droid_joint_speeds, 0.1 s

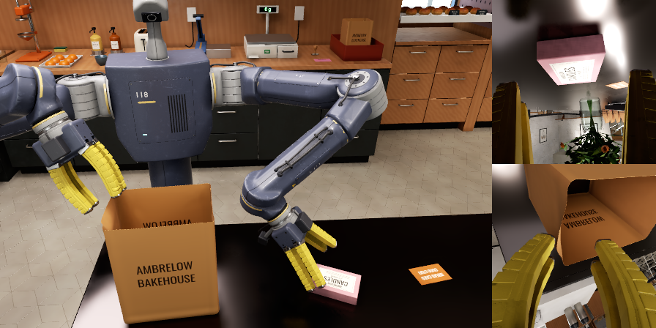R joints 94 47 -67 119 -116 98 -125, 546 -139 1236, 31 42 -85, 10 88 47, 46. L joints 104 35 -126 115 -159 112 -77, 606 321 1003, 40 57 -72, -82 58 0, 110. Camera 1206 -18 1662, -84 21 -49, 24 97 0

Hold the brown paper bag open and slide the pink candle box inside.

[-0.02, -0.01, -0.01, 0.02, -0.02, -0.02, 0.03, 0.59, 0.00, 0.00, 0.00, 0.00, 0.00, 0.00, 0.00, 0.00]
